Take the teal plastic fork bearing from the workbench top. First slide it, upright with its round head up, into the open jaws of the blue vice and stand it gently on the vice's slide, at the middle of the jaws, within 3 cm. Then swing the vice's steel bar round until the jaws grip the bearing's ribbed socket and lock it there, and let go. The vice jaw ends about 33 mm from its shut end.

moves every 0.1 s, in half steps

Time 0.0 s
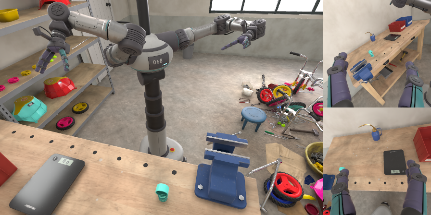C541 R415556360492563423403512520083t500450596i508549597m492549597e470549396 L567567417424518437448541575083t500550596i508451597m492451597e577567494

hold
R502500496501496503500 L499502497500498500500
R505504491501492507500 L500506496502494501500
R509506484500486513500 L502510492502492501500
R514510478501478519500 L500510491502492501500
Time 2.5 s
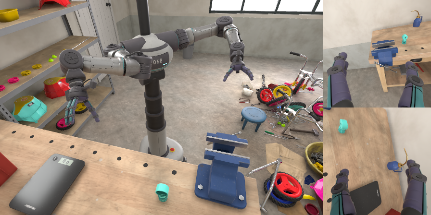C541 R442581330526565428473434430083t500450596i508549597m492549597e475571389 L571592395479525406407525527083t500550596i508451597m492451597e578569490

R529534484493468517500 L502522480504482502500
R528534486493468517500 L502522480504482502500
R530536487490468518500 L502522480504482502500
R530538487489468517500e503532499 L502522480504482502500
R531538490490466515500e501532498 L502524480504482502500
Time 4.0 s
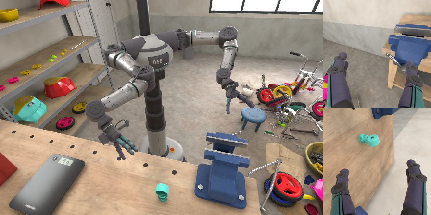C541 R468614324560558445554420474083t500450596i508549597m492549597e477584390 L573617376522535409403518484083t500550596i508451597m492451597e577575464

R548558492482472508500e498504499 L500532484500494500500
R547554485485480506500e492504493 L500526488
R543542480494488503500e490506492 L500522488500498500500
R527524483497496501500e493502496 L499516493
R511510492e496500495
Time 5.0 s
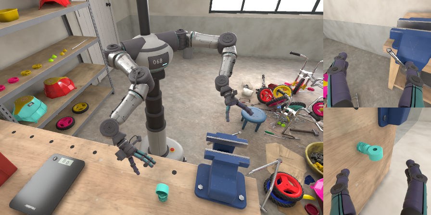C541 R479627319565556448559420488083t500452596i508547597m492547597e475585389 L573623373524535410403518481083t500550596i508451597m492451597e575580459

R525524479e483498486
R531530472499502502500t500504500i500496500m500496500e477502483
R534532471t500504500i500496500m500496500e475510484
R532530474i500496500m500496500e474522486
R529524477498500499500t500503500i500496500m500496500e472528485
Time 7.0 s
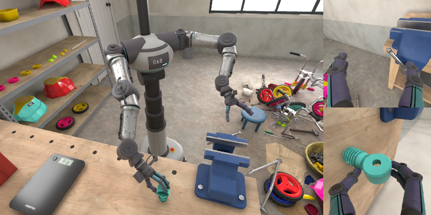C541 R493639307565555447559420489043t500469596i508524597m492524597e459596382 L573623373524535410403518481083t500550596i508451597m492451597e575580459

Rt500508499i500495499m500495499
Rt500514498i500492498m500492498
Ri500490498m500491498
Rt500513498i500488498m500488498
Ri500487497m500487497
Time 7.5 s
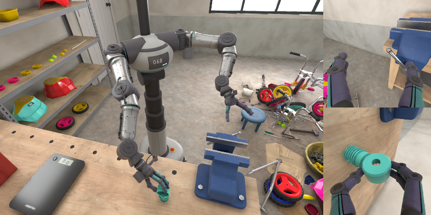C541 R492639307565555447559420489036t500475596i508522597m492522597e459596382 L573623373524535410403518481083t500550596i508451597m492451597e575580459

R502490501
R502470501t500512498
R507446504i500490498m500490498
R517424511
R527412517
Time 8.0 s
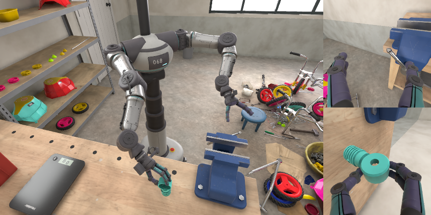C541 R495626309565555447559420489035t500474596i508521596m492520596e467586384 L573623373524535410403518481083t500550596i508451597m492451597e575580459

R538410523500498500500
R547416526e545452534
R558424532500498500500
R566438538500498500500
R574452543500496500500e530458537 L500500500
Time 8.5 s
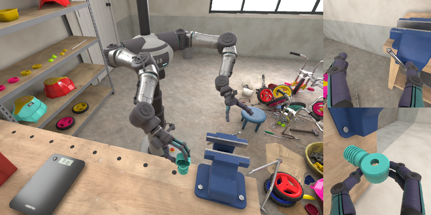C541 R510606317566555449559420490035t500474596i508521596m492520596e480573393 L573623373524535410403518481083t500550596i508451597m492451597e575580459

R582468545500496500500e521458532
R586482547500496500500e512460527
R587490550500496500500e507466517
R589492551500496500500e503476515
R587492550499496502500e506492510
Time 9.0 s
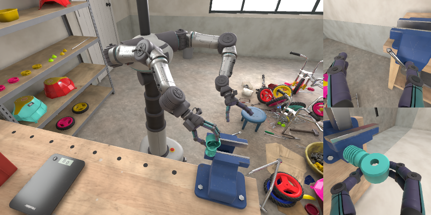C541 R534602329567556451560420492035t500474596i508521596m492520596e483564399 L573623373524535410403518481083t500550596i508451597m492451597e575580459

R583492548500496500500t500510498i500494499m500494499e506504506
R569492540500496500500e506512501
R552494531e507516499
R532498517500498500500t500509498i500493499e503516499
R512500507e499508497
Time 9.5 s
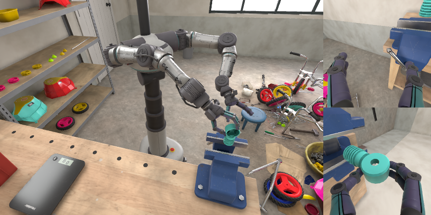C541 R549601337568555453560420494035t500474596i508521597m492520597e485567400 L573623373524535410403518481083t500550596i508451597m492451597e575580459

hold
hold
R499502502
R498520504503502504500
R498540504506502506500
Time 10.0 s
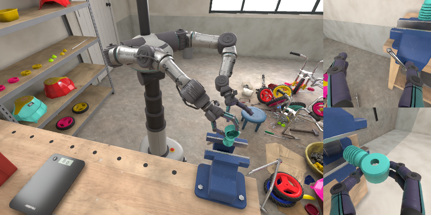C541 R549604338567557453561421492035t500474596i508521597m492520597e485567400 L573623373524535410403518481083t500550596i508451597m492451597e575580459

R499556502504502505500
R499564502e494532481
R499564502
R498554499
R498540499
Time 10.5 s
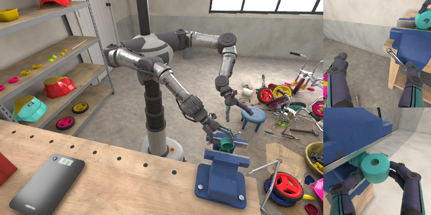C541 R548620338566559453562422490035t500474596i508521597m492520597e484577396 L573623373524535410403518481083t500550596i508451597m492451597e575580459

R500524500
R499514502
R499510502
R500506500
hold
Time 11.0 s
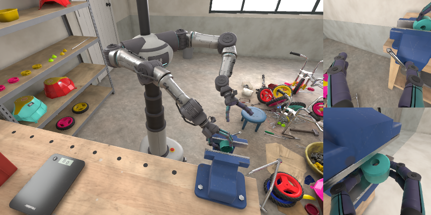C541 R548623338566559453562422491035t500475596i508521597m492521597e484580396 L573623373524535410403518481083t500550596i508451597m492451597e575580459

Rt500510498i500491498m500492498
Rt500512498i500490498m500491498
Rt500509499i500492499m500493499
Rt500503500i500497500m500498500
Rt500499500i500501500m500501500
hold
Rt500499500i500501500m500501500
Rt500498500
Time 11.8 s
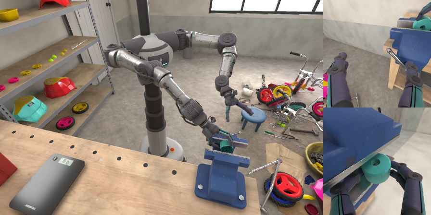C541 R548623338566559453562422490038t500474596i508524597m492523597e484581396 L573623373524535410403518481083t500550596i508451597m492451597e575580459

Rt500496500i500503500m500503500
Rt500492500i500508500m500509500
Rt500490500i500511500m500511500
Rt500489500i500512500m500512500
Rt500489500i500511499m500512499
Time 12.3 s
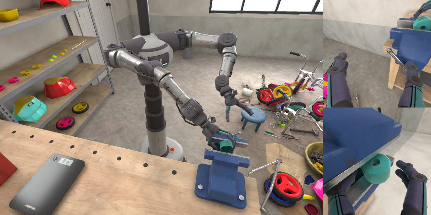C541 R548623338566559453562422490062t500462596i508535597m492535597e484581396 L573623373524535410403518481083t500550596i508451597m492451597e575580459

Rt500489500i500511499m500512499
Rt500491501i500511500m500512500
Rt500493500i500509500m500509500
hold
hold
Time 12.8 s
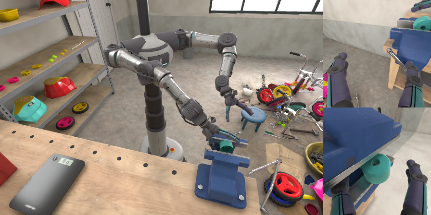C541 R548623338566559453562422490083t500450596i508549597m492549597e484581396 L573623373524535410403518481083t500550596i508451597m492451597e575580459

R497498501 L498500499
R488492505 L498502492
R475482512 L500506484501498498500
R463472521 L499510477502496496500
R457462529 L498514474500496496500
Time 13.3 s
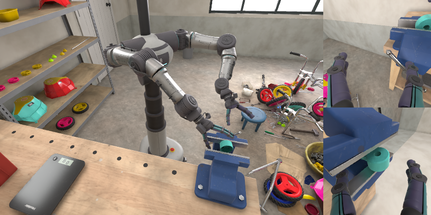C541 R543619341566559453562422490083t500450596i508549597m492549597e479569393 L573625369526535410404520480083t500550596i508451597m492451597e574581455

R448448533 L498512474500498496500
R440440535 L499510477
R435438535 L498510478
R436442533 L500508479
R447454526 L502508480
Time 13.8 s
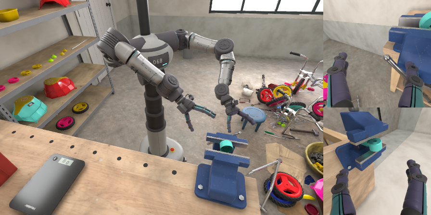C541 R527603349566558453562422491083t500450596i508549597m492549597e456550388 L572627363527535410405521479083t500550596i508451597m492451597e570584449

R464468517 L501506485
R480484507
L499500497
hold
hold
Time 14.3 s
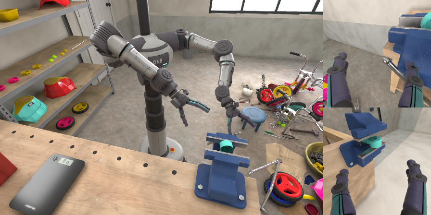C541 R523600351566559453562422491083t500450596i508549597m492549597e451545389 L572628361527535410404521479083t500550596i508451597m492451597e569585447

L510504499
L521510495
L529520493
L533530490
L531548490
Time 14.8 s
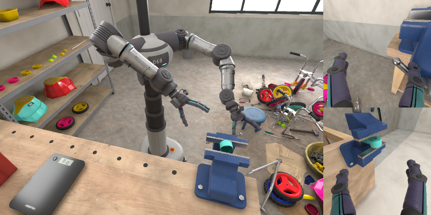C541 R523600351566559453562422491083t500450596i508549597m492549597e451545389 L578633359527535410404521479083t500553594i508451597m492451597e567589446

L527566492t500496502
L508582498
L485588503t500496502
L458580509t500496502
L439562512
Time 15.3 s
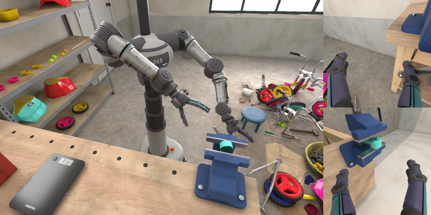C541 R523600351566559453562422491083t500450596i508549597m492549597e451545389 L576652360527535410404520479083t500545598i508451597m492451597e559605444

L422532514501502498500t500502499
L413506516t500505498
L416474516500502500500t500510496
L425448516t500513495
L447422510t500515494e528460511
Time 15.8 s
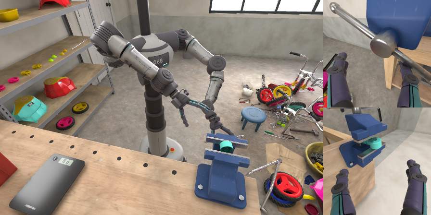C541 R523600351566559453562422490083t500450596i508549597m492549597e451545389 L557648364526535410404521480081t500543599i508451597m492451597e562603446

L472410505t500516493e529448509
L506408497t500513493e527442508
L533416490t500509494
L559438484t500504497
L574464481500498500500t500500501
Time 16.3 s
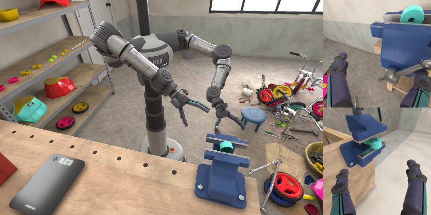C541 R523600351566559453562422490083t500450596i508549597m492549597e451545389 L564629362526535410404521481083t500562588i508451597m492451597e569590448

L582494479t500495504
R500500500 L580524478500496500500t500489507
L568554480t500484510
L550576484t500481511
L522592494t500481510
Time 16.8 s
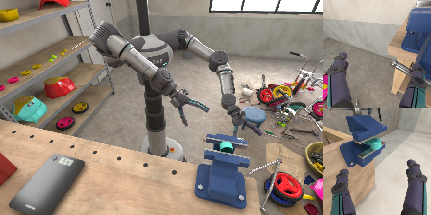C541 R523600351566559453562422491083t500450596i508549597m492549597e451545389 L580639357527535410404520479083t500557592i508451597m492451597e565597445

L493598501502500496500t500482508
L463586509t500485506
L439566515
L423536515499502497500t500501500e492526514
R500500500 L415512517t500507498e506512519
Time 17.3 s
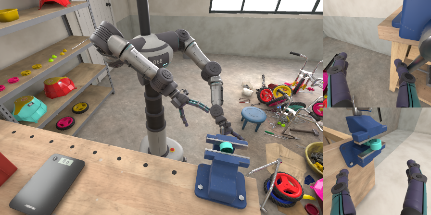C541 R523600351566559453562422491083t500450596i508549597m492549597e451545389 L568655360527535410404521479071t500533601i508451597m492451597e557611446

L415480517500502500500t500513496
L421452516t500518495
L441426511t500521493
L466410504t500522492
R497498501 L497408496t500520491
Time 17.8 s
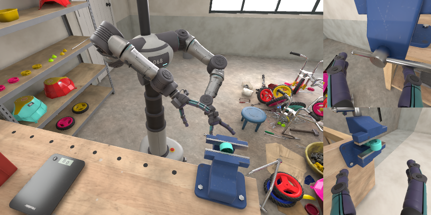C541 R523600351566559453562422490083t500450596i508549597m492549597e451545389 L556639363527535410404522480083t500549596i508451597m492451597e564604449

L526414489t500516492
L555438487
R500500500 L573462483t500502499
L580492478502496501500t500496503
L580522478t500490506
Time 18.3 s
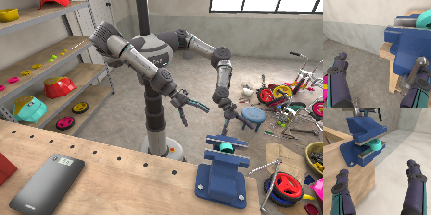C541 R523600351566559453562422491083t500450596i508549597m492549597e451545389 L571629358527535410404521480083t500566586i508451597m492451597e568594448

L570552481500498500500t500486509
L553576483t500483510
L524592493t500482510
L495598502t500482509
L466588509t500485507
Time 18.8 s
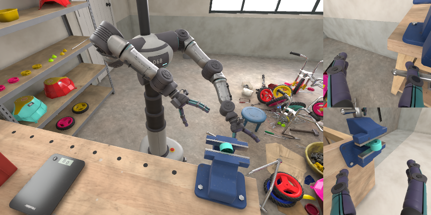C541 R523600351566559453562422491083t500450596i508549597m492549597e451545389 L578647355527535410404520479083t500546597i508451597m492451597e558607444

L442572514502500496500t500490504e464558512
R499498502 L425542516t500498501e487540525
L414516519501502498500t500505499
L414484519500504500500t500511497
L420456518t500517495
